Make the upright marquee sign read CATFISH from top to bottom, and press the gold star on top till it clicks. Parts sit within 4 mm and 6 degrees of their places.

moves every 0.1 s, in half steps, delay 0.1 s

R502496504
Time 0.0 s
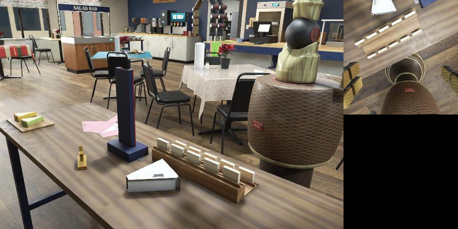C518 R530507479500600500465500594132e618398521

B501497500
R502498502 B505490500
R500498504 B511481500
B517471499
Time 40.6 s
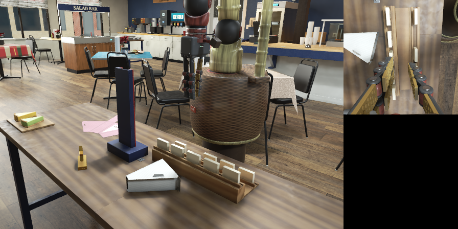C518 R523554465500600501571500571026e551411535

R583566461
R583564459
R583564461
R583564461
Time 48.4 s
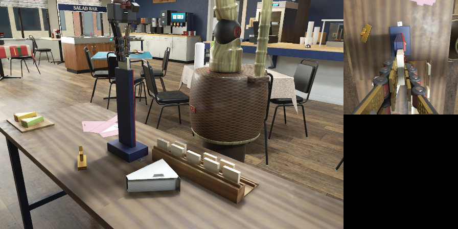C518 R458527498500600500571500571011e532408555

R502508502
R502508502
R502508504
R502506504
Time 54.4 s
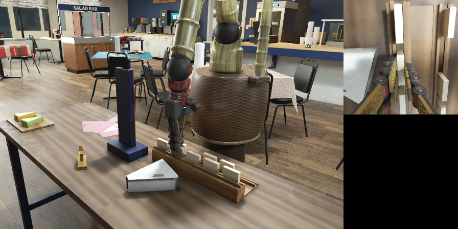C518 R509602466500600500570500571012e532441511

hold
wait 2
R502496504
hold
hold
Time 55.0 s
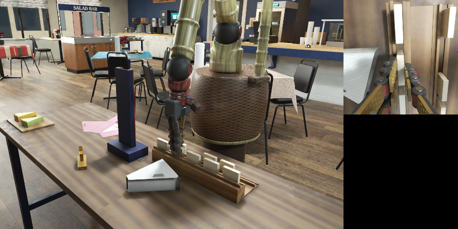C518 R509602466500600500570500571011e532441511

hold
R502478502
R502454502
R498424502
R495404508
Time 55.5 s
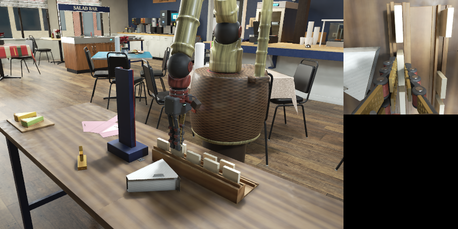C518 R509598466500600500570500571011e533438513

R487390509
R481386515
R473388518
R469390522
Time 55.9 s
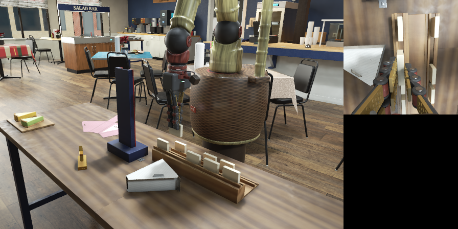C518 R507581467500600500570501571011e537424524

R464390524
R464390526
R464390526
R464390526
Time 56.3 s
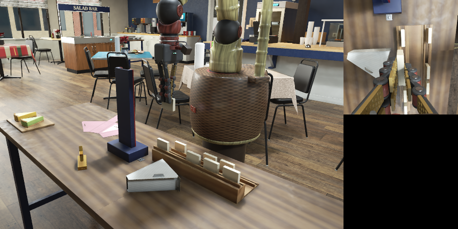C518 R499556472500600500570500571011e540414537

R462392526
R458394529
R448402535
R437414544
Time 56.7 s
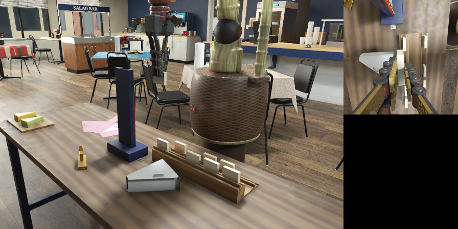C518 R491534477500600500570500571011e544406548

R425434551500502500500
R414452557
R410472560
R412488560
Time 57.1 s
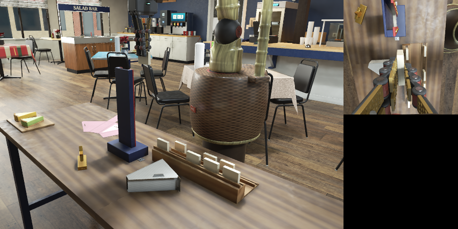C518 R478521486500600499571500570011e542404555

R425506551
R443516540
R468526526
R487526513
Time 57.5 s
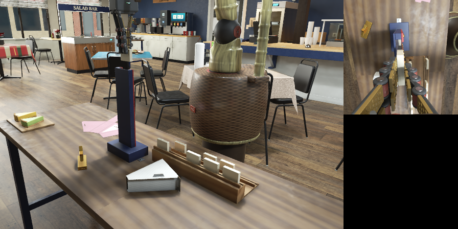C518 R460521497501600500571500570011e535406556

R498516504
hold
hold
R502496504
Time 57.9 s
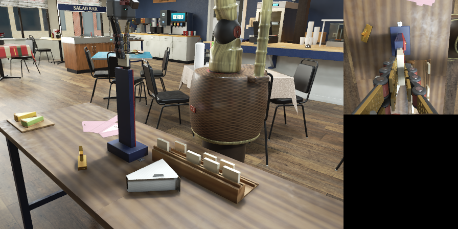C518 R458525498500600500571500570011e533407556

hold
hold
R502498504
hold
hold
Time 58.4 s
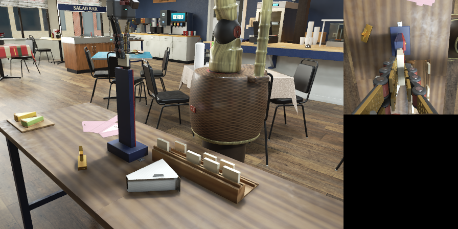C518 R458525498500600500571500570011e533407556

hold
R502498502
R504502502
R504506502
R502508502
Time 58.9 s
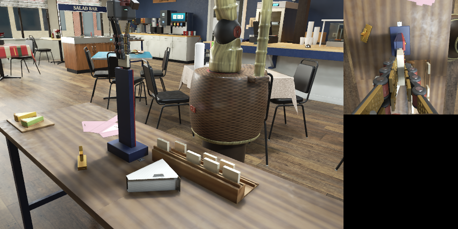C518 R458525498500600500571500570011e533407556

R502508502
R502508502
R502508504
R502510504
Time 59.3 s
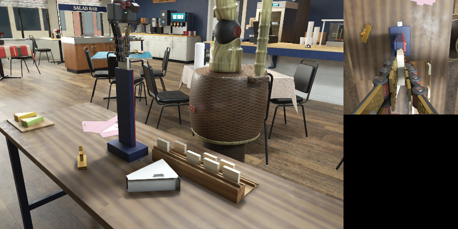C518 R458527498500600500571500570011e532408555

R502510502
R502508502
R502508502
R502506504
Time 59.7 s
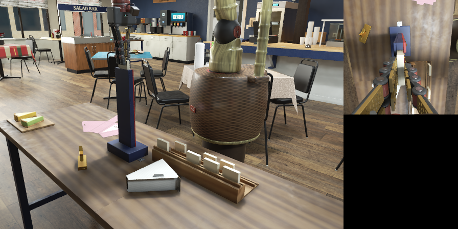C518 R458530498500600500571500570011e531409554

hold
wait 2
R502496502500500500510
R502496502500500500508
hold
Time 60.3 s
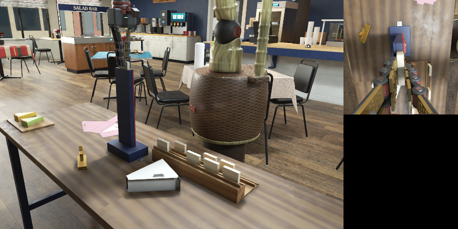C518 R458531498500600500571500570011e531409554

hold
hold
hold
R504488502500500500507
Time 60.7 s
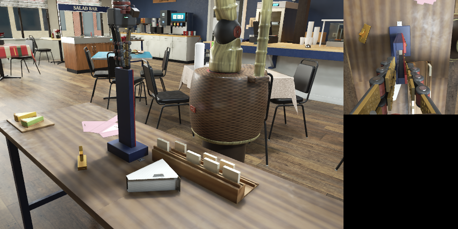C518 R458531498500600500571500570019e531409554

R508472499
R525466492
R547474481
R572490469
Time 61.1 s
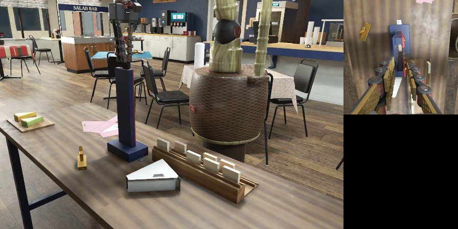C518 R461527497500600500571500570026e533407555

R589500458
R595518454
R591538456
R579562463
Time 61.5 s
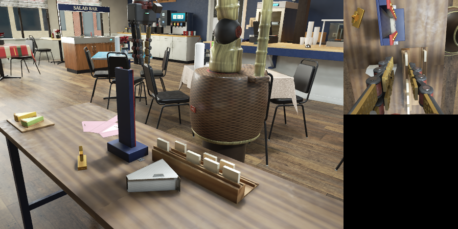C518 R477528489499600501571500570026e541405554

R562584472
R543600481
R529608490
R520610495
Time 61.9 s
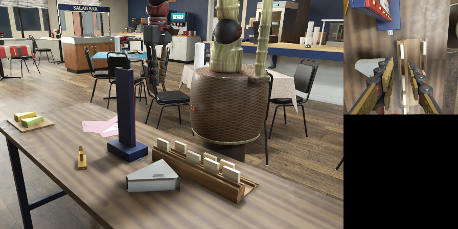C518 R491547481500600501571499570026e541409546

R518612495
R516612497
R512612497
R510604499
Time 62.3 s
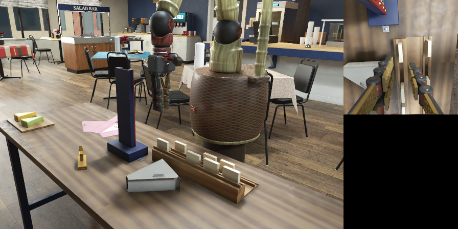C518 R494571480500600501571499570026e534419535

R508592501
R504570502
R502548504
R502526502
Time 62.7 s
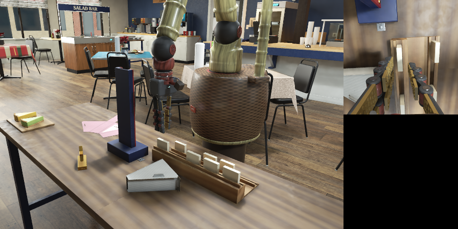C518 R496588479500600501571499570026e528430525

R502510502
hold
hold
hold
hold
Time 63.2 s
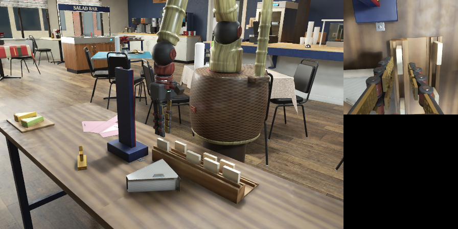C518 R496592479500600500571500570026e527432524

R498510502
R498524502
R498536502500498500500
R498538502500498500488
R500532504
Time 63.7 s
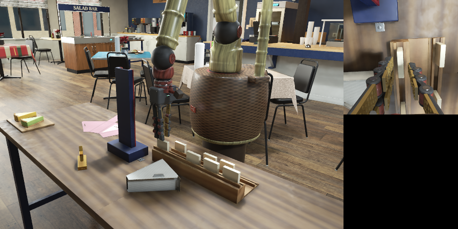C518 R495597479500600500571500571026e525436521

R502522504
R502508502
hold
hold
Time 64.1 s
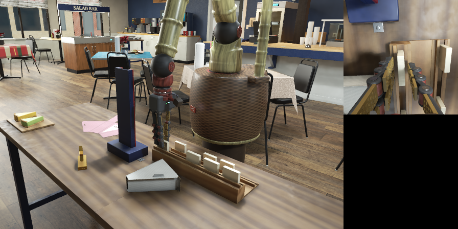C518 R495602479500600501570499571025e523440519

R502496504498500500485
hold
hold
hold
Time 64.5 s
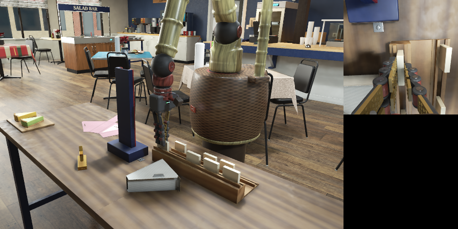C518 R495602479500600500570500571012e523439519

hold
hold
hold
hold
R502476502
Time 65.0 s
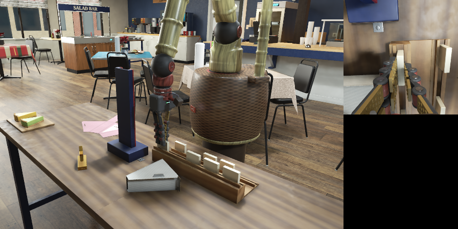C518 R495602479500600500570500571011e523439519

R502452502
R500420502
R498400504
R496384504
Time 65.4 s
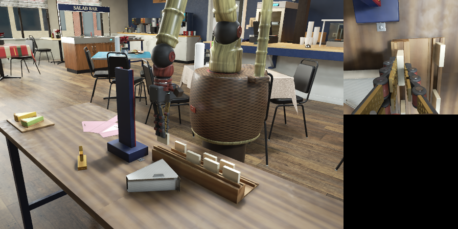C518 R495591479500600499570501571011e526433523

R494380506
R492378507
R488378507
R487378509
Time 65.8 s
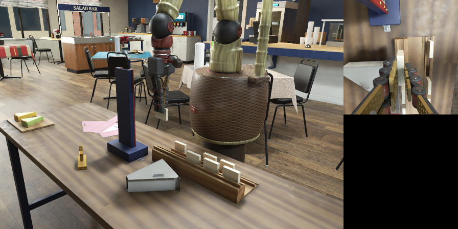C518 R493567480500600499570501571011e534419535

R487380509
R488378507
R483378509
R473382514
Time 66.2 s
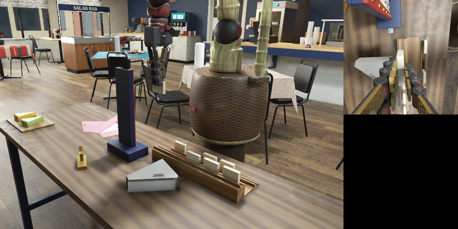C518 R491546482500600499570501571011e541409547

R460390524
R438408534502502500500
R419430545
R404460552
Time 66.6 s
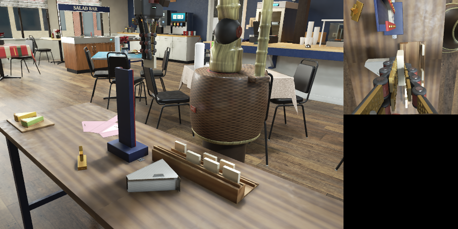C518 R481522487500600500571500571011e544404555

R402482554
R415502549
R435514538
R462526524
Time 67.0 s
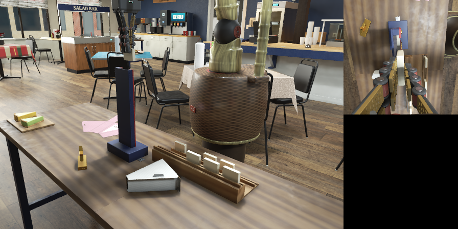C518 R462520496501600500571499570011e537405557

R485526513
R498518506
hold
hold
